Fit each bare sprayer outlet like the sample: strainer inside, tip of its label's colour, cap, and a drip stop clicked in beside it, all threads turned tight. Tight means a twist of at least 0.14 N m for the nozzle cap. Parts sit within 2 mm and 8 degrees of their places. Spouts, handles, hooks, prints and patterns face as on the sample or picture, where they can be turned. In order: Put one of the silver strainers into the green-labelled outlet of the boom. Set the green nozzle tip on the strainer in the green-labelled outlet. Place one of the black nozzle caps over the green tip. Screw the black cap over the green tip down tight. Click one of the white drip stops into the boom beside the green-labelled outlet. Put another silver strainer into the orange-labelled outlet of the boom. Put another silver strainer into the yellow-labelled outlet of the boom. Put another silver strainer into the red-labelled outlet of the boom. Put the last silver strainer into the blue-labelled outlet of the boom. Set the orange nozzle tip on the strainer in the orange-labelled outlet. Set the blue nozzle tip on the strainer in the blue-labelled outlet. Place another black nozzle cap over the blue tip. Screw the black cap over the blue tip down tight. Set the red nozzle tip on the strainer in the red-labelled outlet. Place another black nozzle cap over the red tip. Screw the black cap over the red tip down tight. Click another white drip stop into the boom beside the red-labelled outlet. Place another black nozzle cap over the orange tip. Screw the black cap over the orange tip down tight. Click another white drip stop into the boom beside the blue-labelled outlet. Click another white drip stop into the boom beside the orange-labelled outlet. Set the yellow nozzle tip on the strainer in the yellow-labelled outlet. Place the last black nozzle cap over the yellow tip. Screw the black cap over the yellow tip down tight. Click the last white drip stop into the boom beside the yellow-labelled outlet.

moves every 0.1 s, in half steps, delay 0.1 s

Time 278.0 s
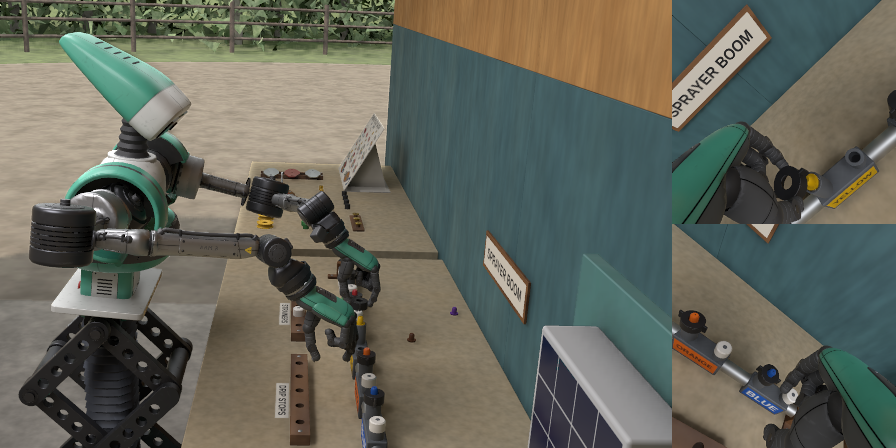C516 R504651565502600500600498505023t515520624i515573625m506543574r490540566l478539560e397594543 L519660650499600500400499508019t516476624i515430625m507455563r490457556l478459551e462625732

L506500500501488499500
hold
hold
hold
L498502496t500484496
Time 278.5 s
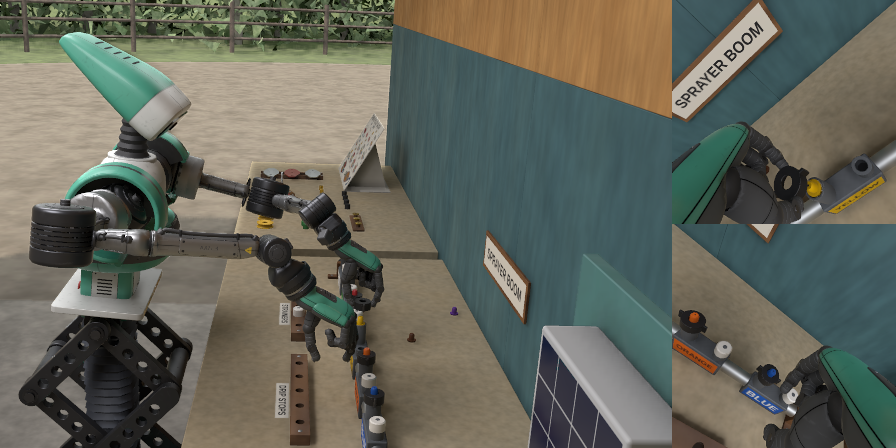C516 R504651565502600500600498505023t515520624i515573625m506543574r490540566l478539560e397594543 L520660650500600501400500500019t516476624i515430625m507455563r490457556l478459551e462625729

L497506492
L495506490
L497506492
L498508493
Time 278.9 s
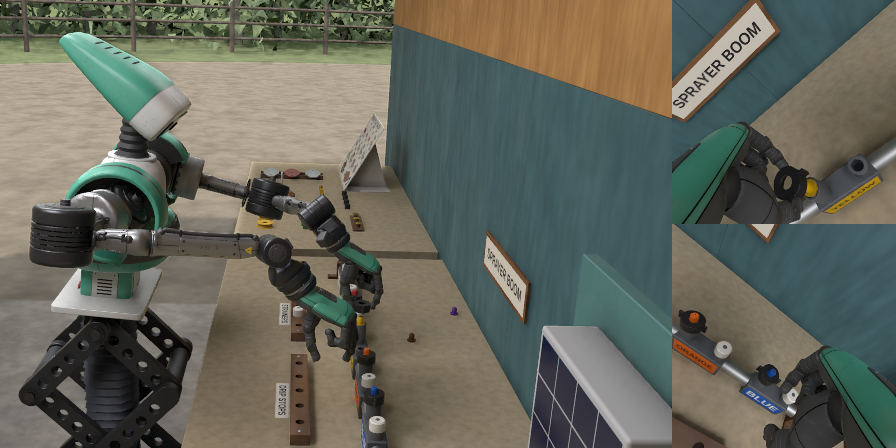C516 R504651564502600500600498505023t515520624i515573625m506543574r490540566l478539560e397594543 L520661649500600500400500501019t515476624i515430625m507455563r490457556l478459551e462625728

L498510493
L498510496
L499508499
L500508500
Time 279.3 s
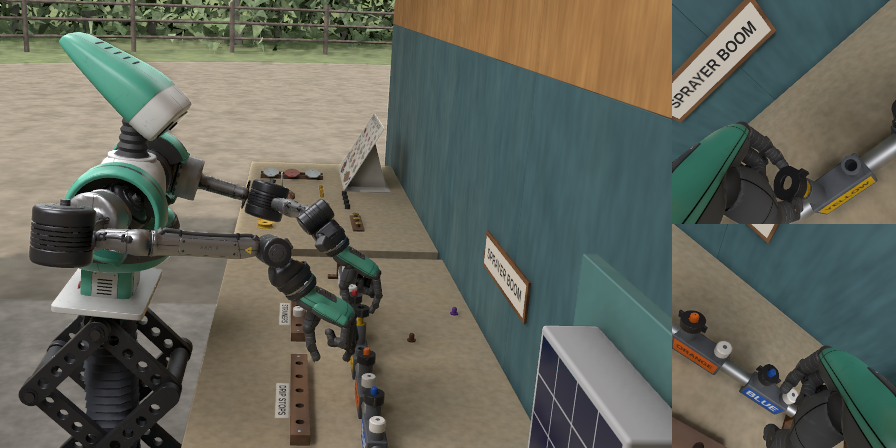C516 R504651565502600500600498505023t515520624i515573625m506543574r490540566l478539560e397594543 L519663648500600501400500501019t515476624i515430625m507455563r490457556l478459551e462626727

L500510500
L500510500
L499510501
L499510501
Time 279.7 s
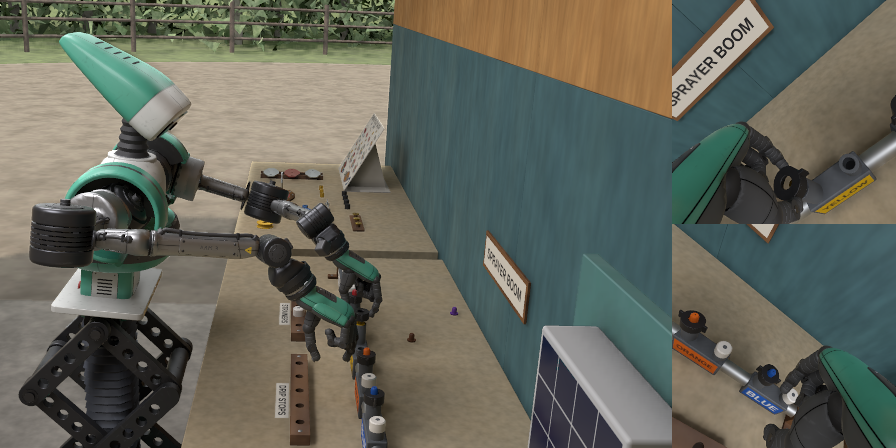C516 R504651565502600500600498505023t515520624i515573625m506543574r490540566l478539560e397594543 L519665648500600501400500501019t515476624i515430625m507455563r490457556l478459551e462627727

L500510500
L500510500
L499510499
L500508500
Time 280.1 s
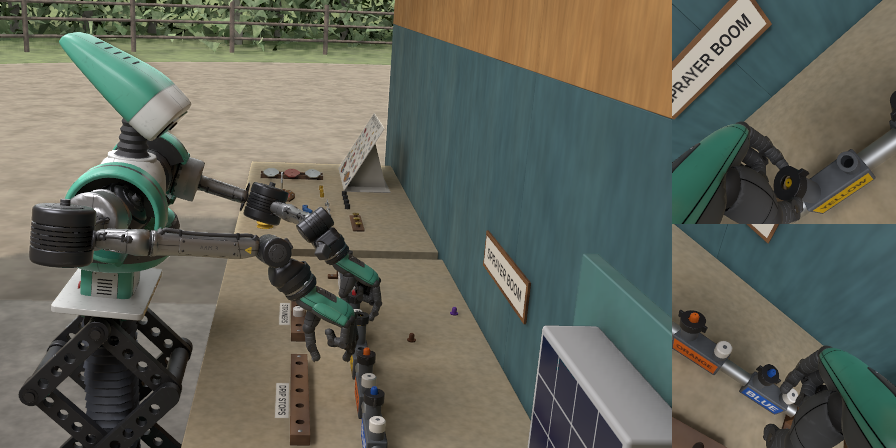C516 R504651565502600500600498505023t515520624i515573625m506543574r490540566l478539560e397594543 L519667648500600500400500501019t515476624i515430625m507455563r490457556l478459551e461628727

L500508500
L499510501
L499508501
hold
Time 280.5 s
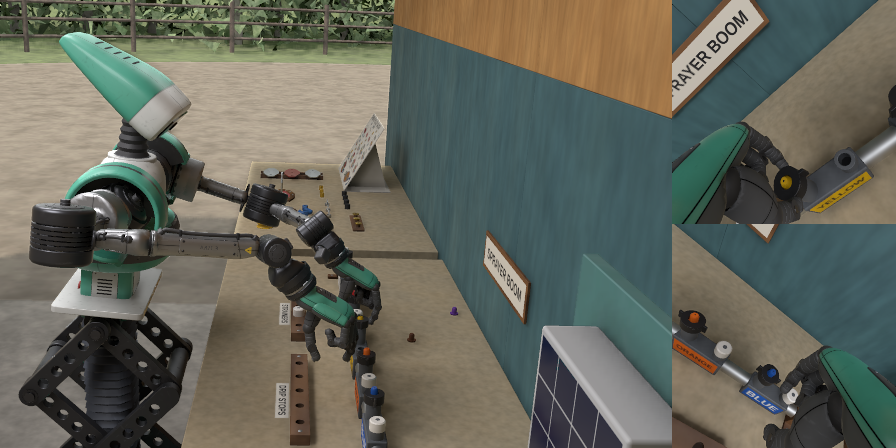C516 R504651564502600500600498505023t515520624i515573625m506543574r490540566l478539560e397594543 L519669648500600500400500501019t515476624i515430625m507455563r490457556l478459551e461629727

hold
L499504501499516501500
L499504501499530501500
L499504501500536500500e500496530
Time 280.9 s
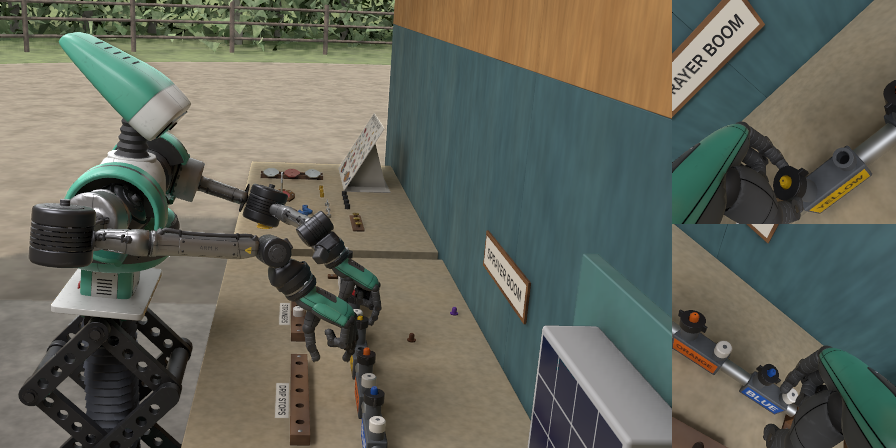C516 R504651564502600500600498505023t515520624i515573625m506543574r490540566l478539560e397594543 L519669648500600500400500508018t515476624i515430625m507455563r490457556l478459551e461629728

L499504501500536500500
L499504501500538500500
L499504501500536500500t501488498i502513497
L499504501500522500500t500496499i500505499
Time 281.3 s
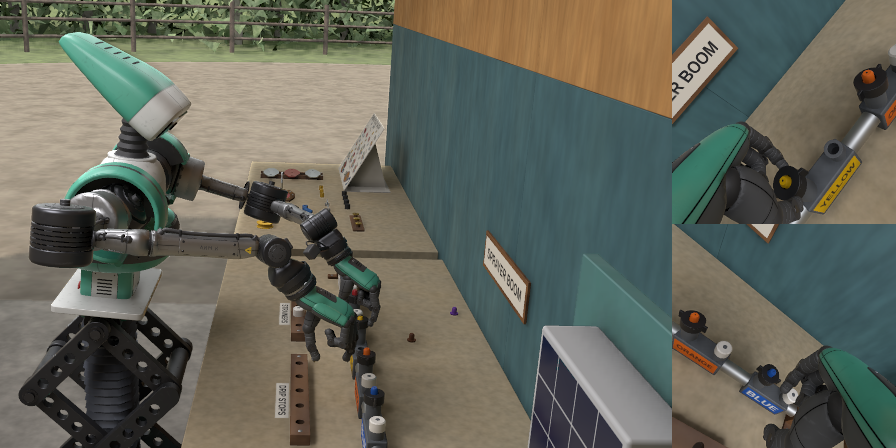C516 R504651565502600500600498505023t515520624i515573625m506543574r490540566l478539560e397594543 L519669648501600500406501533018t515476624i515430625m507455563r490457556l478459551e461629734

Lt500501500i500499500
L500502500t499501500i500499500
L500502500501502501500t499502500i500498500
Lt499502500i500498500
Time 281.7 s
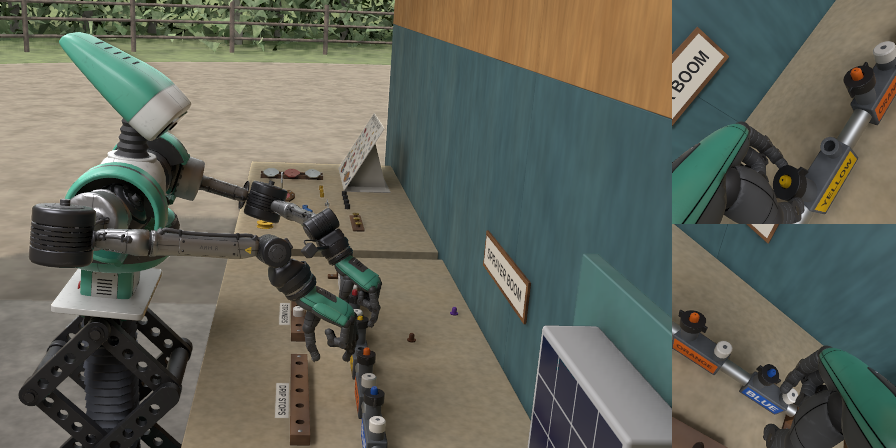C516 R504651565502600500600498505023t515520624i515573625m506543574r490540566l478539560e397594544 L519670648501600500408501539021t515478624i515428625m507455563r490457556l478459551e461629735

Lt500506500i500495500m500501502r500501501l500501501
Lt500511500i500490500m500501505l500501504
Lt500514500i500487500m500502507r500502506l500501503
Lm500501507r500501504l501501506
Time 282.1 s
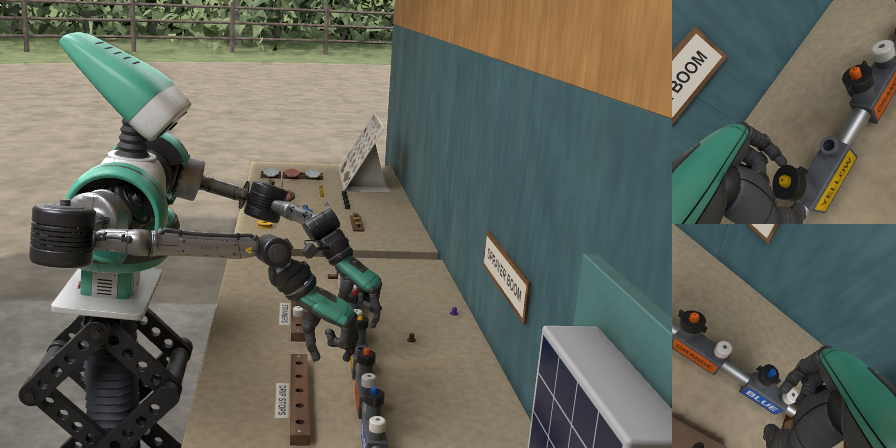C516 R504651565502600500600498505023t515520624i515573625m506543574r490540566l478539560e397594544 L519670648500600500408500540032t515485624i515421625m507456566r490458557l478460553e461629735

Li500495500m500500506r500502507
Lm500499504l501501504
L496500499r500501504
L476498494500498500500m500500502
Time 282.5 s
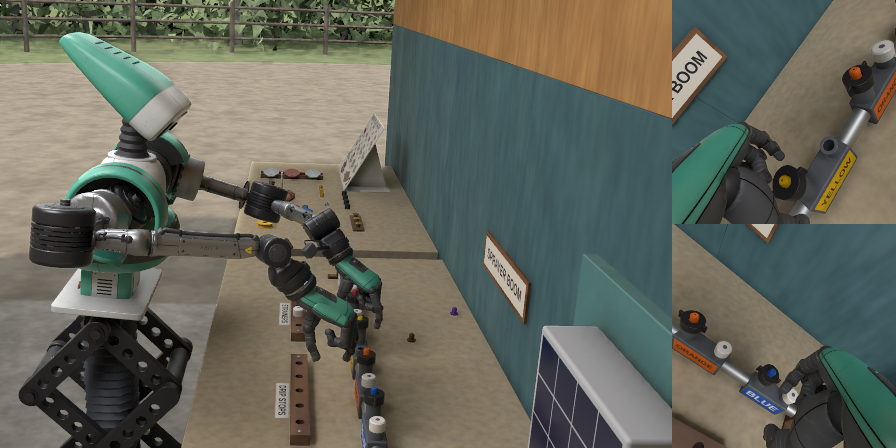C516 R504651564502600500600498505023t515520624i515573625m506543574r490540566l478539560e397594544 L519670648500600500408500540043t515493624i515413625m507456573r490460564l478461558e461629735

L455496490500496500500
L451496489500496500500r500500501l500500501
L456498493500496500500
L460500502499494501500
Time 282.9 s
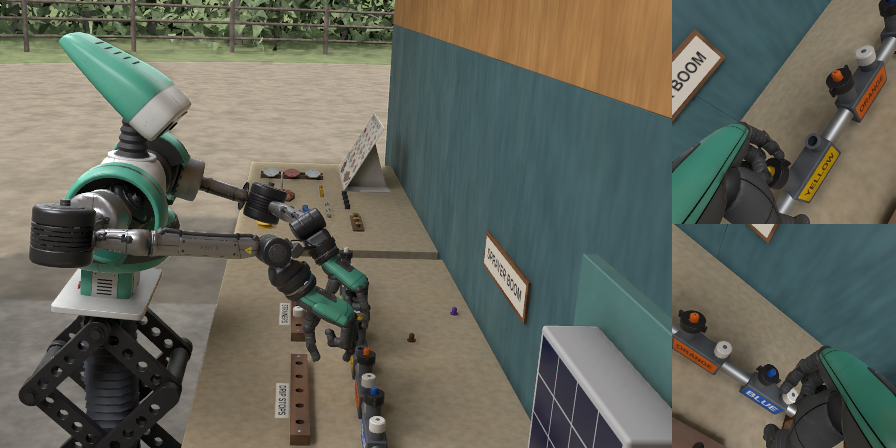C516 R504651564502600500600498505023t515520624i515573625m506543574r490540566l478539560e397594544 L511669646500600500407500538045t515494624i515412625m507457574r490460566l478461559e460630736

L464500513
L469500523500496500500i500504500e496500526
L478500531501496501500
L492500536501494501500i500504500
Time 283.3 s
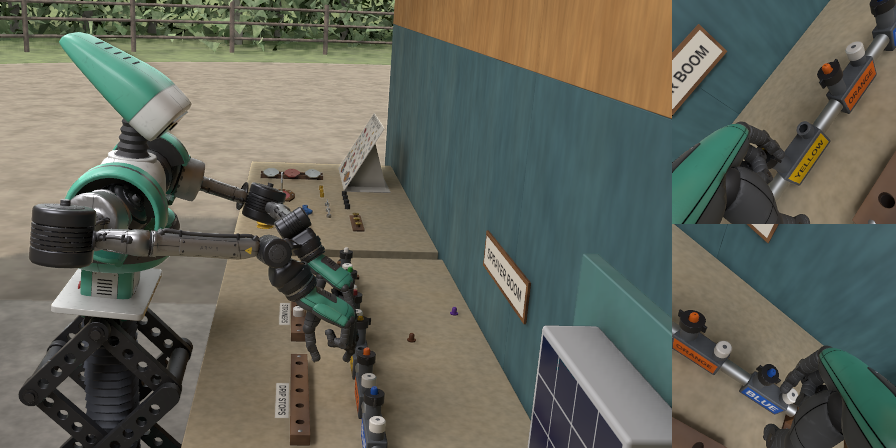C516 R504651564502600500600498505023t515520624i515573625m506543574r490540566l478539560e397594543 L504669648500600500406501534044t515494624i516412625m507457574r490460566l478461560e459631739

L504500538500494500500
L515500535500496500500
L526500528500496500500i499501500
L532500518500494500500
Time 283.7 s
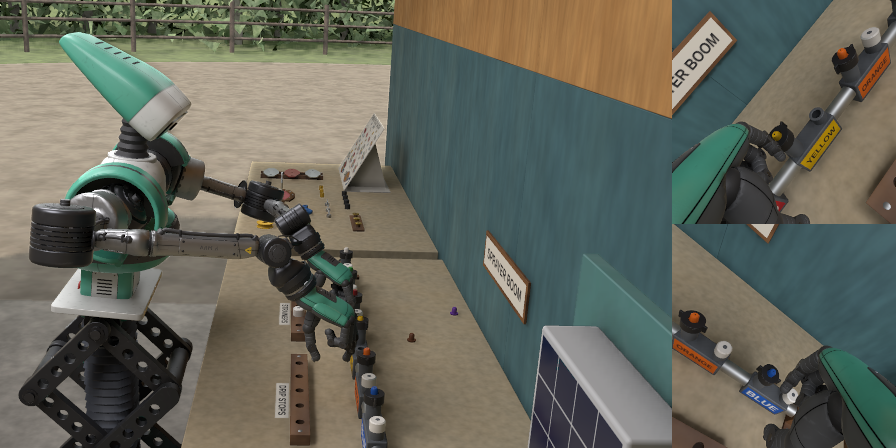C516 R504651565502600500600498505023t515520624i515573625m506543574r490540566l478539560e397594544 L505669656500600500405500531043t515494624i516415625m507457574r490460566l478461560e458631745

L536500508500494500500i499499500
L536500492500496500500i499498500
L534502482500496500500i499497500
L527502473500496500500i499496500
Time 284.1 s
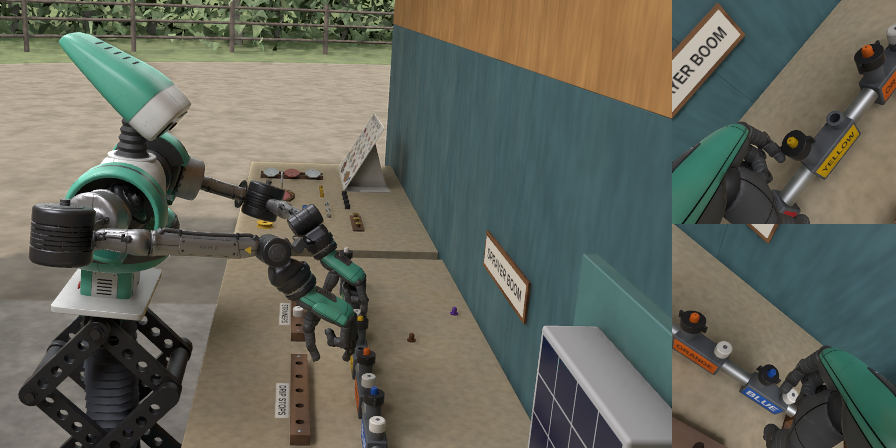C516 R504651565502600500600498505023t515520624i515573625m506543574r490540566l478539560e397594544 L513669656500600500404500528042t515494624i515416626m507457574r490460566l478461560e458631744

L518500465500494500500
L505498459i500496499e510490458
L493498459500496500500
L481500464500496500500i501498500
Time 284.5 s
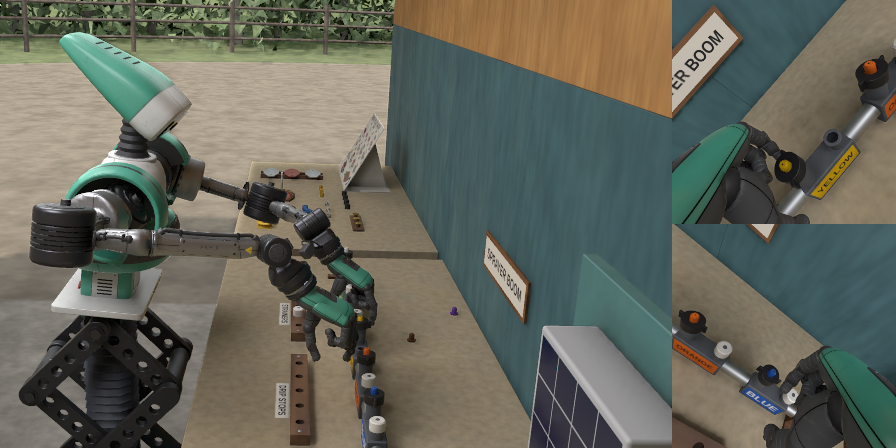C516 R504651565502600500600498505023t515520624i515573625m506543574r490540566l478539560e397594544 L516670649500600500403500525044t515493624i514412625m507457574r490460566l478461560e460630736

L471500469500496500500
L463500481499496499500i502501500
L461500492500496500500i502503500
L462502506500496500500i502504500
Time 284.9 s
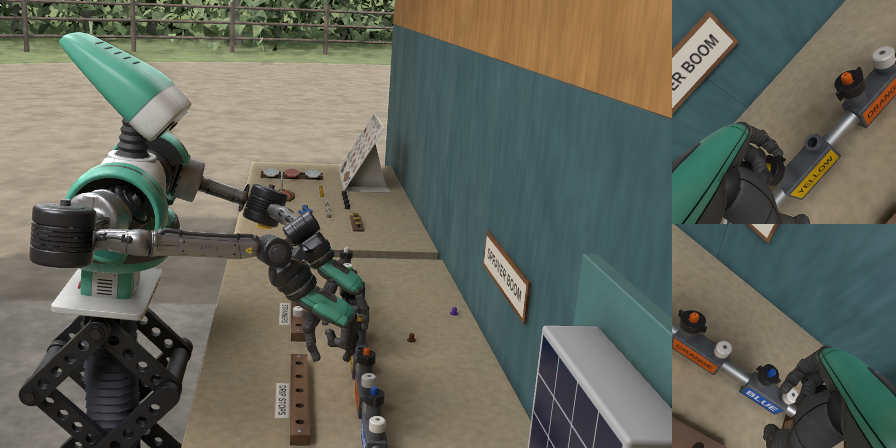C516 R504651564502600500600498505023t515520624i515573625m506543574r490540566l478539560e397594544 L510670644500600499402500521046t515494624i515409625m507457574r490460566l478461560e461630731

L466500518500496500500i501505501
L473500527500494500500i500505501
L484500534i500505501
L495502539501496501500i499504500
